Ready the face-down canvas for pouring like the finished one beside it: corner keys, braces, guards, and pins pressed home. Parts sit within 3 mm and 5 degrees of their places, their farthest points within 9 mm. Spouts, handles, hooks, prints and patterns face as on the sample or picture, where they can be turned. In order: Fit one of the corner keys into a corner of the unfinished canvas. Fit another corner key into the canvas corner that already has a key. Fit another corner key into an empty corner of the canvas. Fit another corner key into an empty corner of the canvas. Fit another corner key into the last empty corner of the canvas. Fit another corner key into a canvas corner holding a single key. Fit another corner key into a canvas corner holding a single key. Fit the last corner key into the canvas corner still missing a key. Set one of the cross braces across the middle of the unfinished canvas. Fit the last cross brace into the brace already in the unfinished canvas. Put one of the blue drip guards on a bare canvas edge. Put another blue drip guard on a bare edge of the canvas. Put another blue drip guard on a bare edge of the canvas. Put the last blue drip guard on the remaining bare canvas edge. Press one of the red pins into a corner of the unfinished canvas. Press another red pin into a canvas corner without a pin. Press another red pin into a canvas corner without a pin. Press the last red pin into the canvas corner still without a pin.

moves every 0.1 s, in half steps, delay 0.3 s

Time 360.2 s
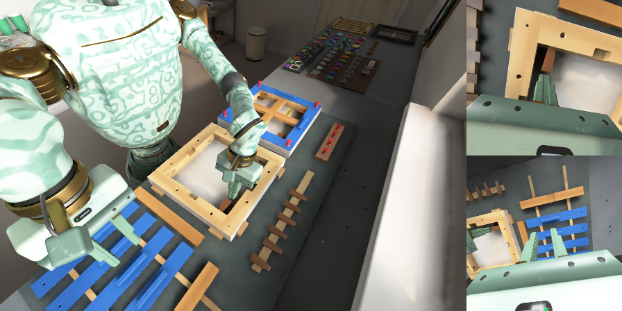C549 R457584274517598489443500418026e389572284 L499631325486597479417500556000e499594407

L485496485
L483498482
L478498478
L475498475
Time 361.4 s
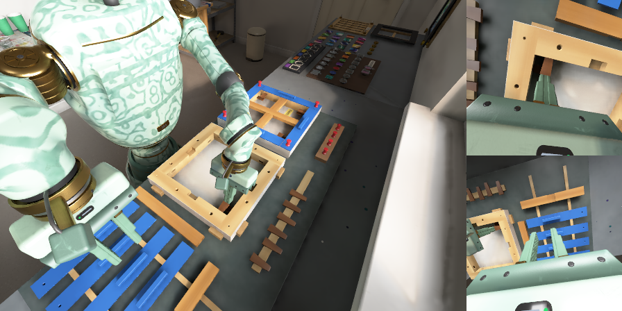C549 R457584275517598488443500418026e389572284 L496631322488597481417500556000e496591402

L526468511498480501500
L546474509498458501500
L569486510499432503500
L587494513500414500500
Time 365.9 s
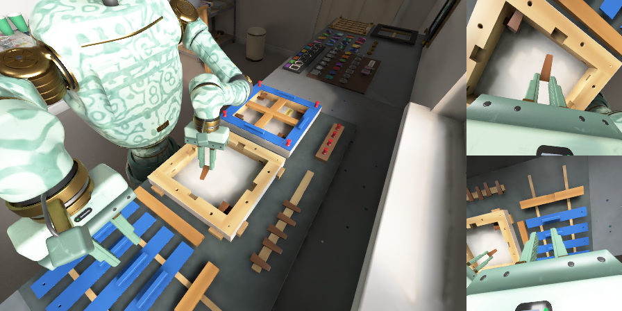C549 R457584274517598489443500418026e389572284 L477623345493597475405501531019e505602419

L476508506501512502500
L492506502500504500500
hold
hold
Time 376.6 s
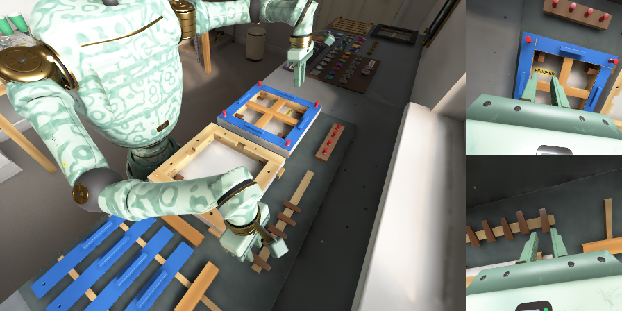C549 R510630286520597487443501418026e430593307 L560602426517598488443500418026e522562497

hold
R498498501
hold
R498498501
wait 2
R497514495
R497528490
R498532492498500501500
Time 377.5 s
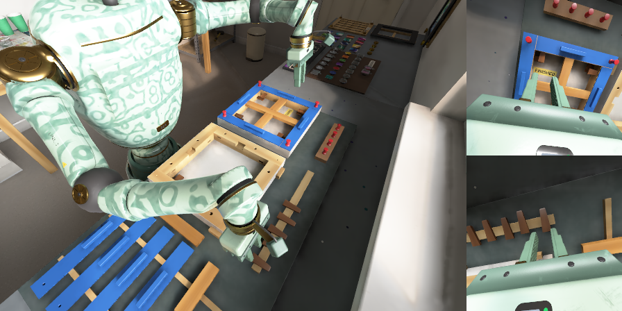C549 R510630286520597487443501418026e430593307 L560602426517598489443500418026e522562497

R500524496
R500512500
R498502501499500498474
hold
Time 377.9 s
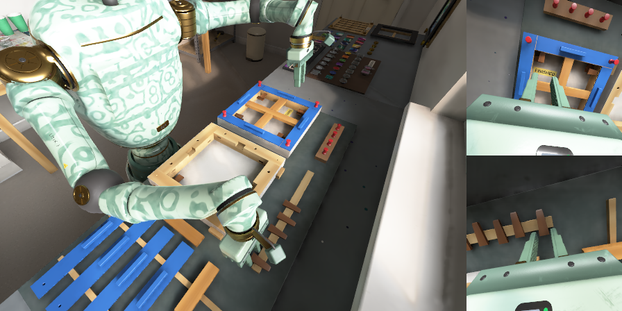C549 R510635285520597486443500418026e430594307 L560602426517598489443500418026e522562497

hold
R500500500
R500498500
R498484501
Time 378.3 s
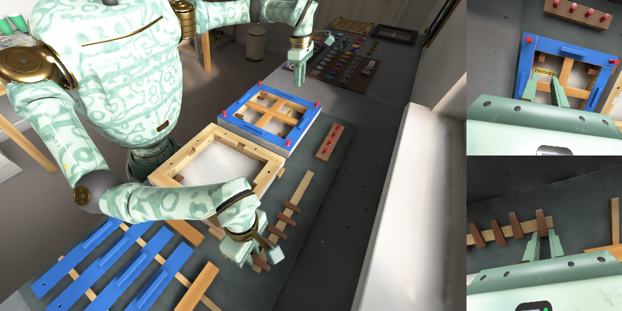C549 R510636285520597486442500418019e429595307 L560602426517598489443500418026e522562497

R498468505500496500500
R495448519500482500500
R492440539500464500500
R487454564501438502500
R484474587499416503500
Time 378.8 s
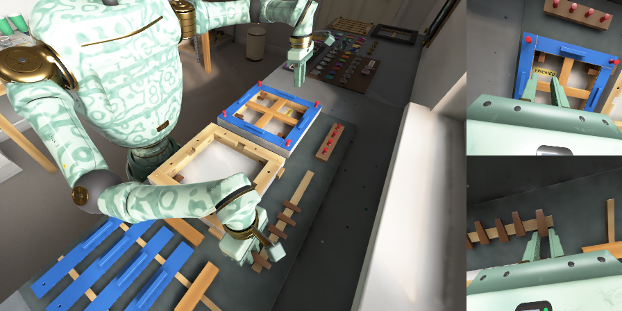C549 R510632286521597486444500417019e429594307 L560602426517598489443500418026e522562497

R479492598499406503500
R477498602499404503500
R477502602501402502500
R477500602501400502500e503518514
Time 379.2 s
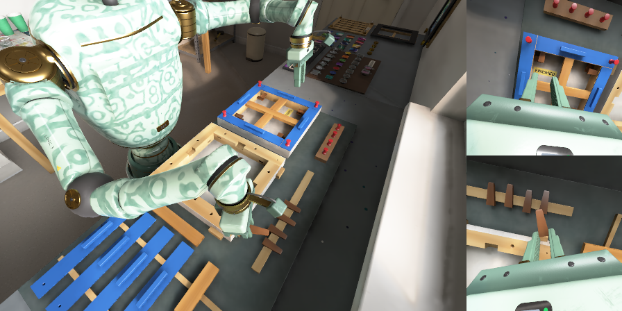C549 R507623300525597497489499401019e427595305 L560602426517598489443500418026e522562497

R474502601501400502500e511516519
R474500601501402502500e516510521
R473502600501402502500e521506521
R471502601501402502500e527502524
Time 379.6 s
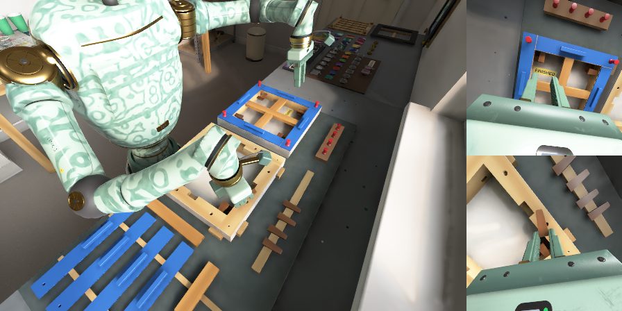C549 R502623320521597513555499417019e425599306 L560602426517598489443500417026e522562497

R472500598499402503500e529490519
R472498598500402500500e532474512
R472500593501402502500e536470515
R471500592501404502500e541468521
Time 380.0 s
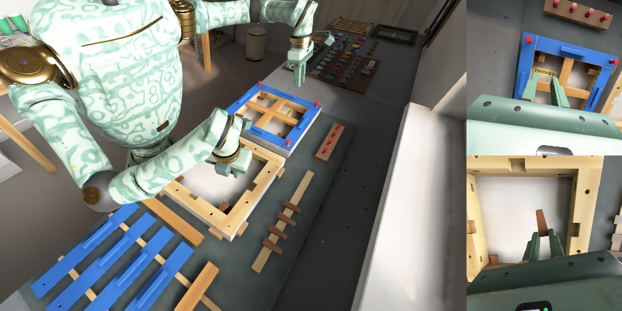C549 R497624341507597525596500472019e429600311 L560602426517598489443500418026e522562497

R472500591501406502500e546464525
R474500585501410502500e546462529
R477500570501424502500e540468531
R483500553500442500500 L500498500
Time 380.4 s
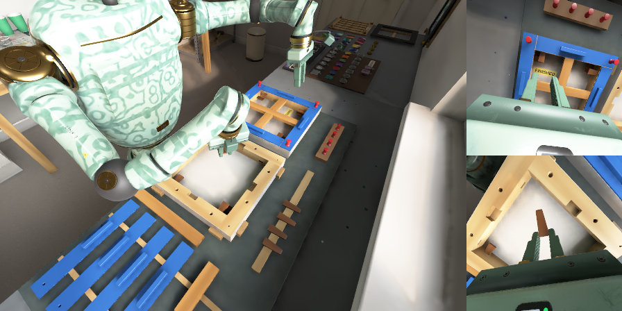C549 R491624360490597524591500541019e437595314 L560602426517598489443500417026e522562497

R490504531500466500500
R494506515500484500500
R497506504
hold
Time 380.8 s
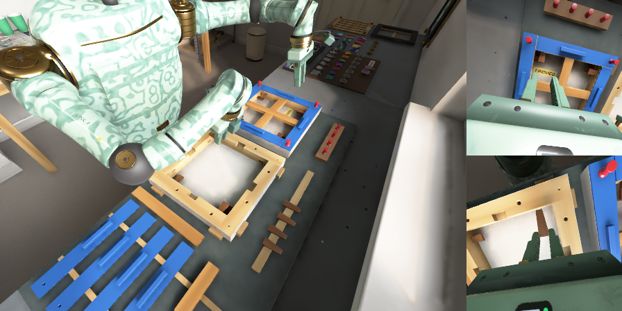C549 R487624374479596516560500580019e445588320 L560602426517598489444500417026e522562497

hold
hold
R502510499
R503524498
R504540495501498502500
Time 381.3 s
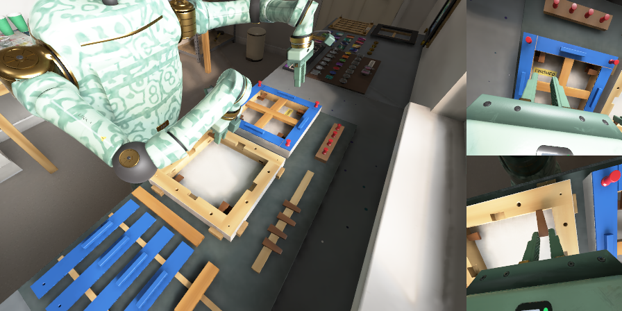C549 R487625375478596515557500582019e445589322 L560602426517598489443500418026e522562497

R504546495
R497534499502498499500
R491514505
R487502509
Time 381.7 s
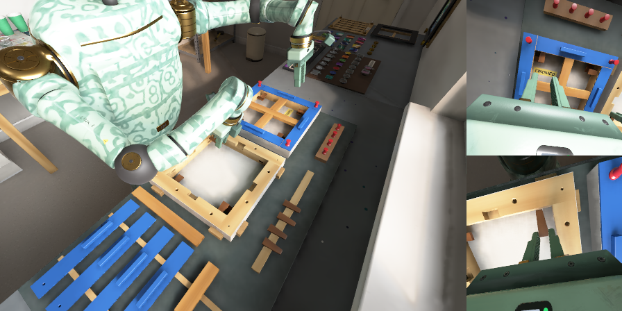C549 R488631374477596516557500582019e445593323 L560602426517598489443500417026e522562497

R485500510
R486500512
R484498513
R489498509
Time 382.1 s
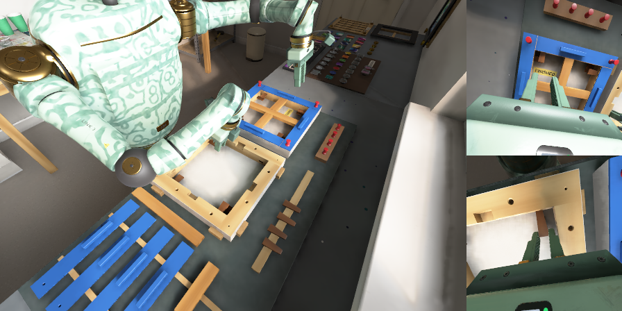C549 R487634375478596516556499583019e443597324 L560602426517598489443500418026e522562497

R496498505
hold
R497498504501500502510
R497498504501500502504
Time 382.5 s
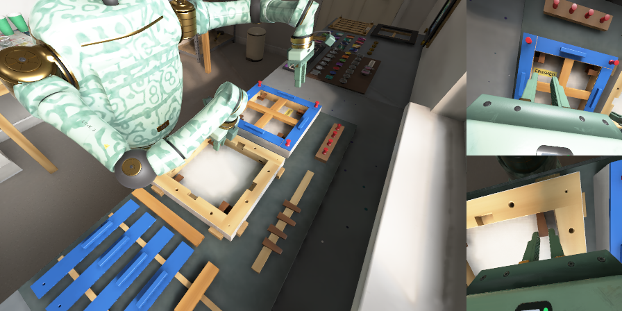C549 R486634375479597515556499583019e442597324 L560603426517598489443500417026e522562497

hold
R498500501
R499500498
R506500494
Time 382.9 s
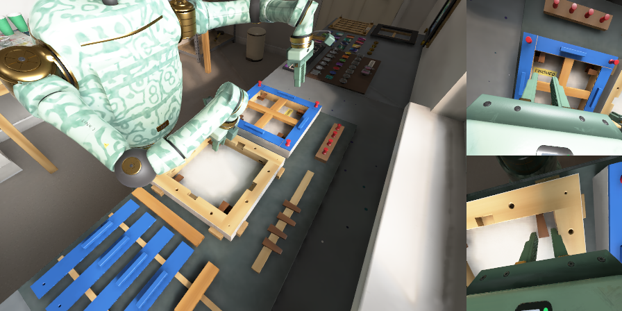C549 R485634376478596516556499583023e443597324 L560602426517598489443500417026e522562497

R515498490500502500500
R518498488500504500500
R516498487
R510498492500502500500
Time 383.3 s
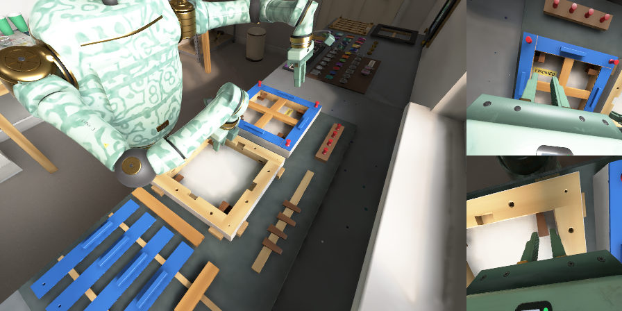C549 R486634375478596516556499583023e443597324 L560602426517598489443500417026e522562497

hold
R500500500
R500500500500500500477
hold
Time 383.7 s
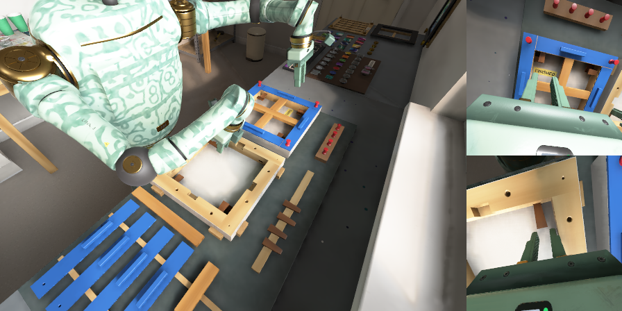C549 R489634373478596517558499581023e443596324 L560602426517598489443500418026e522562497

hold
hold
R497498502
R491498505
